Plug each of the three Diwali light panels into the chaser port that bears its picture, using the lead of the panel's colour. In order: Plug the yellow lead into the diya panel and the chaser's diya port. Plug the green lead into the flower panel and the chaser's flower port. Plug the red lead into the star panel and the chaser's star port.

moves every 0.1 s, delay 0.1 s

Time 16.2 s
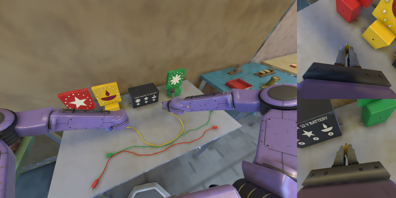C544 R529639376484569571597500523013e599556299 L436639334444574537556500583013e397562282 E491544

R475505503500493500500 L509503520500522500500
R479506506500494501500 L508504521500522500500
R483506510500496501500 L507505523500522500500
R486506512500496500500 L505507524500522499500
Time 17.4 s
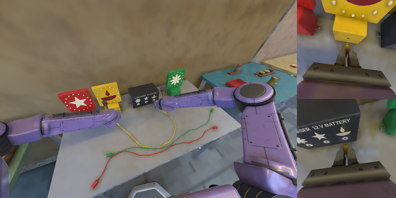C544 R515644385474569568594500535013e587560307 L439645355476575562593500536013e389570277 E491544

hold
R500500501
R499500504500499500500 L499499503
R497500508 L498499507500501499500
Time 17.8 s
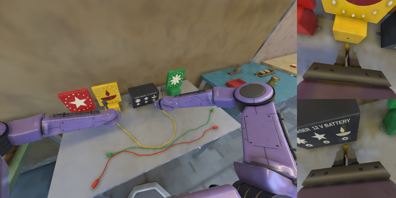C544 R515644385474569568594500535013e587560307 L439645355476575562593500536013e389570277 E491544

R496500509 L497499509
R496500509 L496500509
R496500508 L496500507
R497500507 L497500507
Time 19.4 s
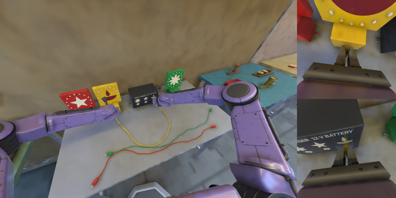C544 R511645395474569568593500536013e578562314 L435645365476575562593500536013e389572282 E491544

hold
R493501519 L493501518
R495501514503500501500 L494501514503500501500
R497501509502500501500 L497500509502500500500
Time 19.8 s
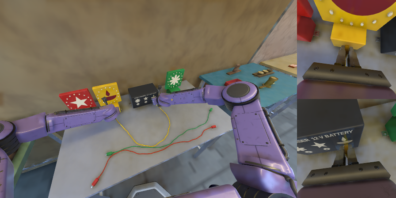C544 R511645394474569568593500536013e578562314 L435645364476575562593500536013e389572281 E491544

R499500504501500501500 L499500504
R500500502 L499500501501500500500
R500500500500500500500 L500500499
R500500500
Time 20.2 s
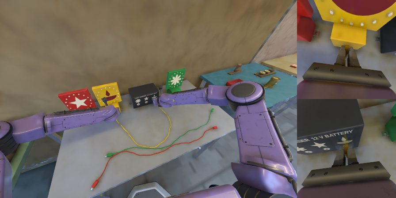C544 R513645391474569568593500536013e582561310 L437645361477575562594500535013e390571278 E491544

R501500500 L500500499
hold
hold
R501500499500500500517 L501500499500500500517
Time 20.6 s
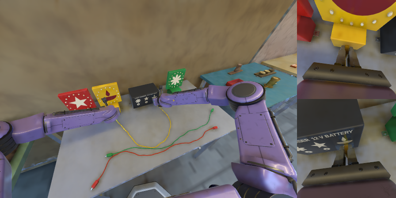C544 R513645391474569568593500536013e582561309 L437645361476574563594500535013e390571278 E491544

hold
R500500499 L500500498
L499499499
R500496498 L499495497500499500500
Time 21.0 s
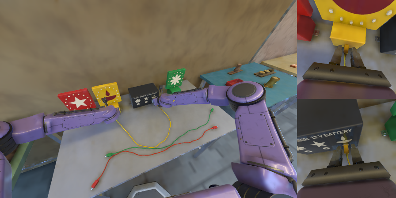C544 R513645391474569568593500536030e582561310 L437645360476574563594500535030e390571278 E491544

R502490494500502500500 L502489494500497500500
R509482489500504500500 L504481486500492500500
R519476482500508500503 L507476476500487500503
R532477482500511500500 L507478470500482500500
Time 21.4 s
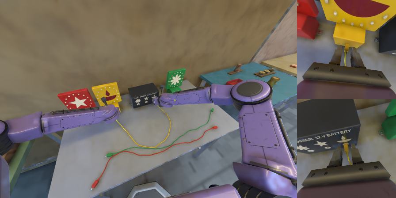C544 R515641388476569569594500533033e584559308 L437640357473574561591500541030e390568277 E491544

R543486484500514500500 L507486469500480500500
R550496489500515500500 L506495470500479500500
R553503492500515500500 L506501471500478501500
R553505494500515500500 L506504472500478501500
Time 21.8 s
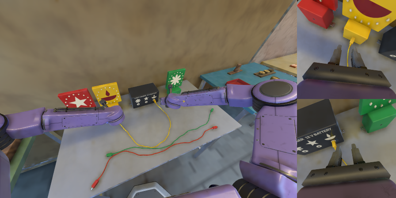C544 R530636383488568572599500517033e593554302 L440636346459574553578499562033e393563279 E491544

R553505493500515500500 L506504471500478501500
R554504493500515500500e522501483 L506504471500479500500
R554504492500515499500 L506504471500479500500
R553504492500515499500 L506505471499479500500
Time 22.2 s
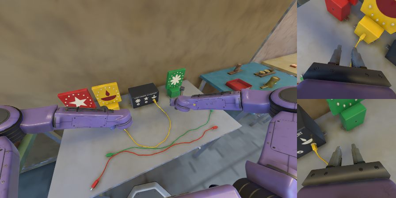C544 R550637380501568573600501498033e603555296 L442637335446574540559499581033e400561284 E491544

R553504492501515499500 L506505471499479500500
R553504493501515500500 L506504471499479500500
R553504492500515500500 L507504471500479501500
R553504492500515500500 L507504471500479501500
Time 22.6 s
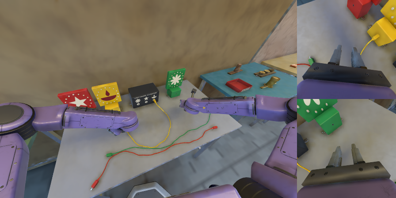C544 R570639377515568572598500479033e611557288 L444639325437574524535500594033e406562287 E491544

R553504492500515499500 L507505470500479500500
R553505492500515499500 L507504471500479500500
R553504492500515499500 L507504470499479500500
R553504491501515500500 L507504471499479500500
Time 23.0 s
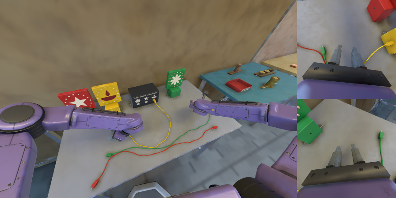C544 R589640374529568568592500461033e618560281 L447640314433574506509499600033e410564289 E491544

R553504491501515500500 L508504470499479500500
R553504491500515499500 L508505471500479501500
R552504491500515499500 L508505471500479501500
R545503492500513499500 L507504475500481500500
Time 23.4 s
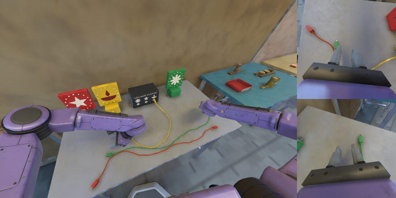C544 R609642370541567561583500444033e624566273 L449642303433573488482500598033e411569291 E491544

R535502494500510500500 L506503480499486500500
R522501496500507500500 L504501487499491500500
hold
R503500499
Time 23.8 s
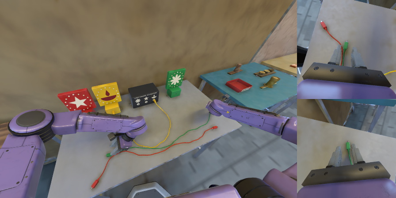C544 R621643368548567556576500435033e626570269 L451643296436573476465500594033e410574291 E491544

hold
hold
hold
R503504503 L496504498501503500494
R506509506 L491509496501505500500
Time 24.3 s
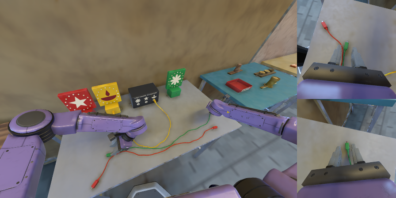C544 R621643368549567556575500434033e626570269 L451643296436573476465500594033e410574291 E491544

R508514509500501499500 L488514495500507500500
R508516509 L487516494500506500500
R506516508 L489516496500505499500
R505514506 L492514497
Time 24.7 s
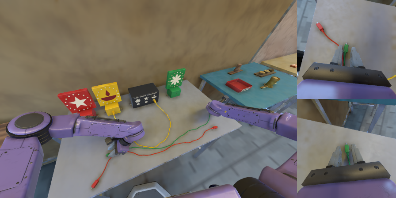C544 R624648371550567555575499434033e624568273 L447648294434573482473500596027e408576290 E491544

R503510504 L495511498
R502508502 L497509499
L498505499
L499502500
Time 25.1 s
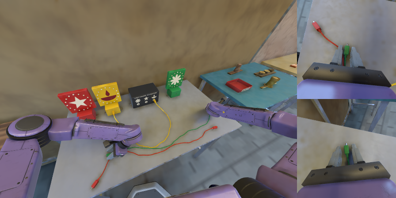C544 R625652373550567555575499434033e622568277 L445652293435574482474500597027e406578289 E491544

hold
R500500499500500500467 L500500500500500500473
hold
hold
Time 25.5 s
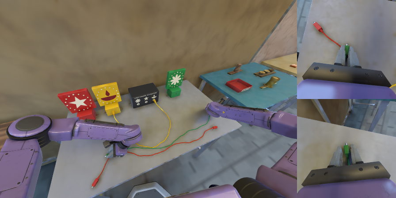C544 R626652373550567555575500434014e622568277 L445652293435574482474500597013e405579289 E491544

hold
hold
hold
hold
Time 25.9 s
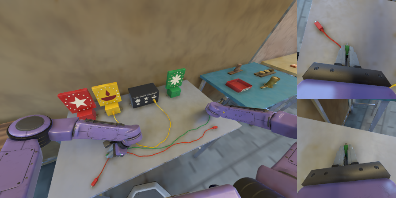C544 R626652373550567555575500434013e622568277 L445652293435573482474500597013e406579289 E491544

R498493501500498500500 L500491503500503500500
R495485503500496500500 L502482507500507500500
R487474507501491500500 L507473518500513500500
R479470511501487500500 L512472528500518501500
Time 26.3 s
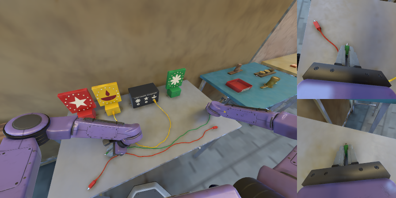C544 R624649373548567557577499436013e623568275 L446648295434574486479500598013e406576289 E491544

R471475515500484500500 L516477539500521501500
R467483517500483500500 L518485545500523500500
R464490519500482500500 L519491549500523500500
R463492519500482500500 L520493549501523500500
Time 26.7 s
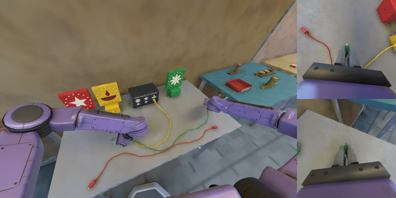C544 R614641379536567566588500453013e624567273 L452640309432573503506501600013e413567291 E491544

R463493517500482500500 L521494547501523500500
R463494516500482501500 L523495546501523499500
R463496514500481501500 L524497544500523499500
R463497513500481501500 L525498543500523500500
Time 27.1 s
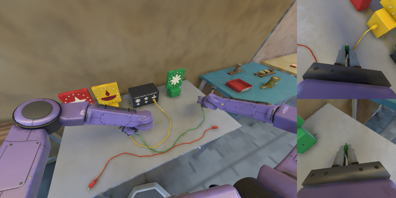C544 R600638385520567572597500474013e621564277 L460638327436573523534500594013e421564293 E491544

R464499511500482500500 L526499541500524500500
R464500510500482500500 L527500540501524500500
R464501508500482500500 L528501538501523499500
R464502508500482500500 L529503536501523499500
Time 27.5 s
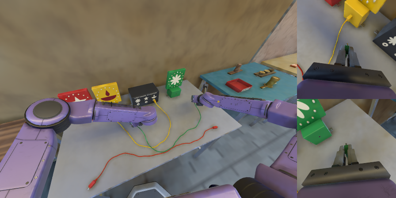C544 R587638390502567574600500497013e618562282 L470638342445573540560501580013e426565294 E491544

R465504508500482500500e486492515 L529504534500523499500
R466505510500482501500e483491518 L529505534500524499500
R469507513500484501500e478490521 L526506536500523499500
R473508516500486500500 L521508537500522499500
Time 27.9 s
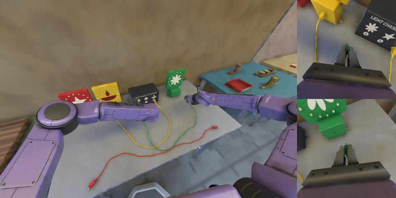C544 R574640393485567573598500520013e613559287 L480639355459573554580501560013e430568295 E491544

R477510520500489500500 L512511538500519500500
R481509522500491500500 L504512537501516499500
R487508519500494500500 L498512529501511499500
R492505514501496500500 L495509520501507499500
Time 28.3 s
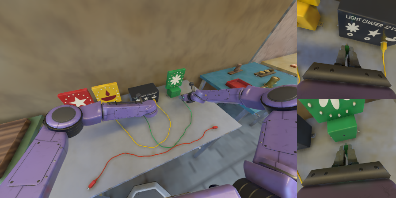C544 R566643400475567570594500533013e601556297 L485643368473573562592501540013e431574296 E491544

R497502507 L496505510
hold
R501499500500500500500
hold
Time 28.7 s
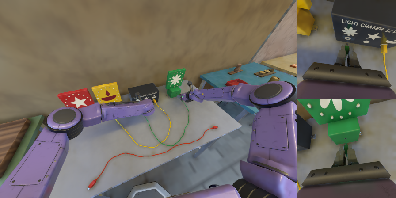C544 R565644403473566570593500536013e595555301 L484644372476573564593500536013e429577296 E491544

hold
hold
R498501504 L498500504499500500500
R497501508 L496500508
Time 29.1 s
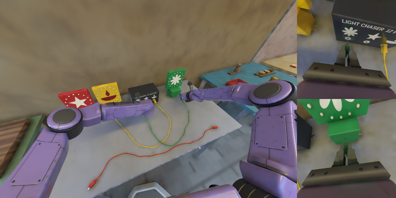C544 R565644403473566570593500536013e595555301 L484645372476573564593500536013e430577296 E491544

R496501510 L495500510
R496500510499500499500 L495500509
R496499508 L496499508
R496499507 L497499507
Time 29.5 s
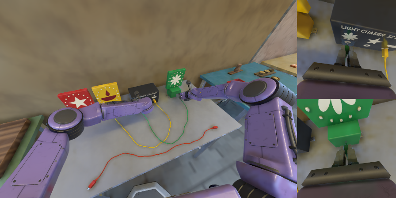C544 R563645407473567569593500536013e589554304 L482645376475574563593500536013e430578296 E491544

R497499507501500500500 L498500507
R497500509 L497500509
R496500511 L496500511502501500500
R495500513 L495501514
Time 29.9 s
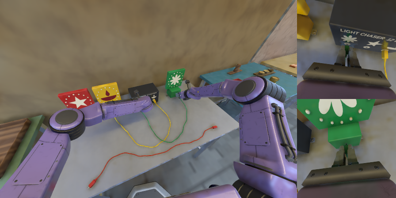C544 R562645409473567569593500536013e583554308 L481645378476574562593501536013e430579297 E491544

R494501516502500501500 L494500515
R492501518503500501500 L493501518503500501500
R491501521 L492501520504500501500
R491501522503500501500 L491501521505500501500
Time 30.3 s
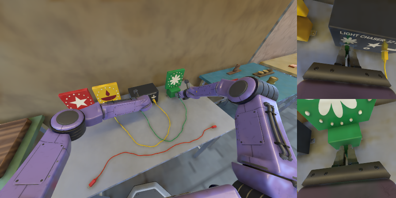C544 R561645412474567569593500536013e580555310 L480645381476575562593500536013e430580298 E491544

R491501521 L491501521
R490501522504500501500 L491501522
R492501519 L492501519
R494501514503500501500 L494501514503500501500
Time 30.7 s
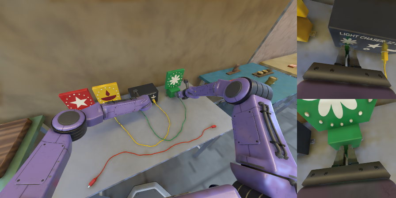C544 R561645413474567569593500536013e577556313 L480645382476574562593500536013e430581299 E491544

R496501509501500501500 L495500509
R497500505 L497500504502500500500
R498500502500500501500 L498500501501500500500
R499500500500500500500 L499500500
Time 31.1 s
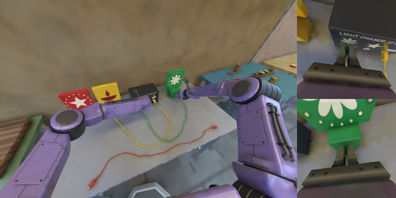C544 R562645410474567570593500536013e581555308 L481645379476574563594500535013e430579297 E491544

L499499500
hold
R499500500 L499499500
hold
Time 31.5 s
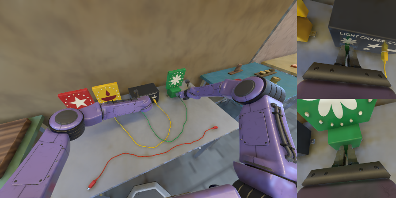C544 R562645409474567569594500535013e583554307 L481645378476574563594500535013e430579296 E491544

hold
R500500499500500500517 L500499499500500500517
R500500499
R500500499 L500500499
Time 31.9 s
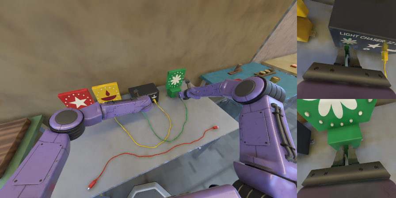C544 R563645409474567570594500535029e584554306 L481644378476574563594500535029e430579296 E491544

hold
R500499500 L500499499
R500494496500501500500 L500492495500497500500
R503487491500504500500 L501484489500494500500
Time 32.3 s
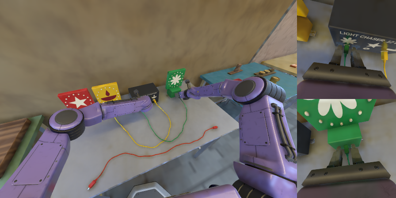C544 R563644409474567569594500535030e584554307 L481644378476574563594500535030e430579296 E491544

R509481482500509500503 L500476478500488500503
R514478474499514500500 L498474469500483500500
R517482471499517500500 L492481462499479500500
R517488472499518500500 L486491460499478500500
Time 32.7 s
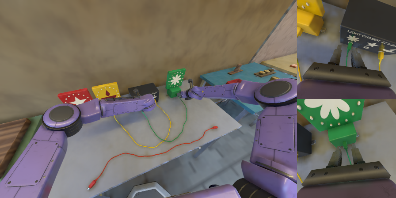C544 R566638402483568572597500523033e596552300 L481636370467574559587499550033e431572296 E491544

R516496474500518499500 L481500460499477500500
R515500475500518500500 L479504460499477501500
R516502475500518500500 L479504460500477501500
R517503474499518500500 L480503459500477501500
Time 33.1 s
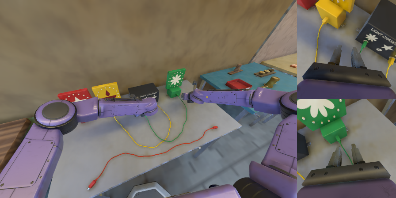C544 R572636392500568574600500501033e608554291 L475636355452574546569500572033e430567295 E491544

R517503474499519500500 L481503459500477500500
R516503473499519500500 L480504459499477500500
R516503474500519500500 L480504458499477500500
R517504473499518500500 L481504458499477500500
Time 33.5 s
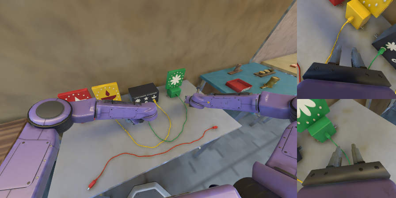C544 R578637383517568571597500477033e611554287 L467637340441574531546500589033e428565294 E491544

R517504473499518500500 L482503458499477500500
R517504473499518500500 L482503458499477500500
R517504473499519500500 L482503458499477500500
R516504473499519500500 L482504458499477501500
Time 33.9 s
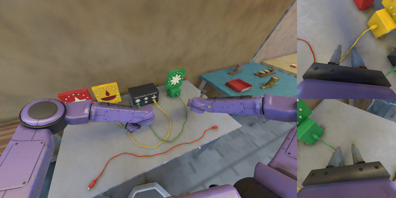C544 R584638373532569565590500456033e612553285 L460638325435575513519500598033e423565293 E491544

R516504472499519500500 L482504458499477501500
R516503472499519500500 L483504458499478500500
R516503472499518500500 L483504458500478500500
R516503472500518500500 L483504458500477500500
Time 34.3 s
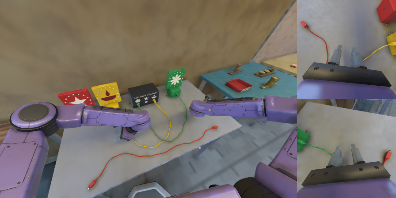C544 R590640362546570555576500435033e613552284 L454639310434575494492500600033e417567292 E491544

R516503472500518500500 L483504458500477500500
R516503472499519500500 L484503459499477500500
R515504472499519500500 L485503458499478500500
R515503472499519500500 L485503459499478500500
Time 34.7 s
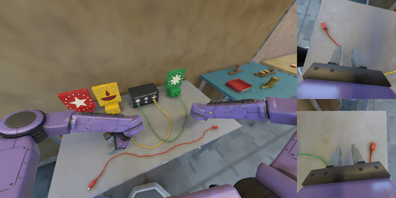C544 R596641352557570543559500420033e613552283 L448641295438575476463500593033e406572289 E491544

R515503471500518500500 L485504459499478500500
R515503471500518500500 L485504459499477501500
R514503471500518500500 L485503459500478501500
R514503473499518500500 L486503462500479501500
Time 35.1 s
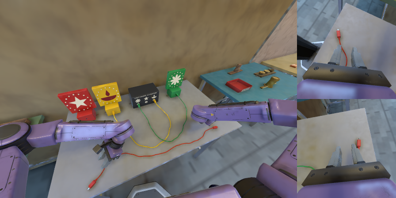C544 R602642341565570528539501408033e614552282 L442642279447574459439500579033e394580282 E491544

R511502478499515500500 L489502469500483500500e473513474
R507502484499510500500 L493502478499487500500
R504501491500505500500 L497500489
R502501496 L499500495
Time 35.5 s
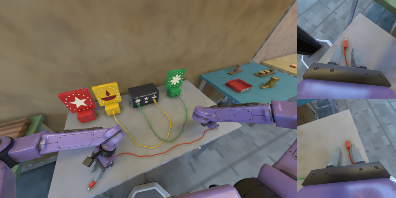C544 R605643334569570516523500403033e616552280 L439643269457574449424500565033e384585273 E491544

R501500500500501500500
hold
hold
R504504501 L497505497500499500500
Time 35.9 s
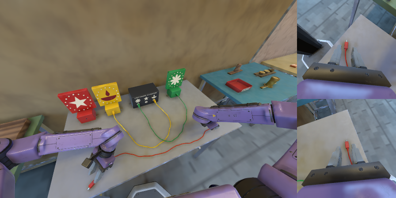C544 R605643333569570515522500402033e616552280 L438643268457574448423500564033e383586272 E491544

R509509502 L494510494500497500500
R513514502500501501500 L492515490501496500500
R514516502 L491517489501497500500
R512517502 L493517490
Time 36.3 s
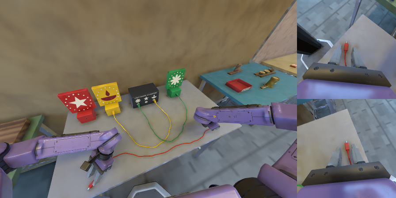C544 R609646334569571515521500402033e617554280 L436647266459574447421500562033e382588269 E491544

R509515502 L495515493500499500500
R505512501 L497512496
R503508501 L498509498
R502504501 L498505499
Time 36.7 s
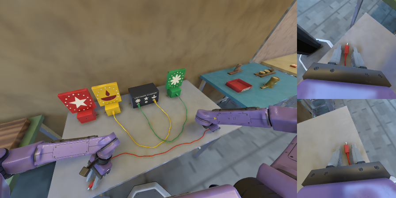C544 R612652334569571514521500402033e617557280 L434652263459574447421500561033e380591266 E491544

R501502500 L499502499
hold
R499500500500500500467 L500500500500500500467
hold
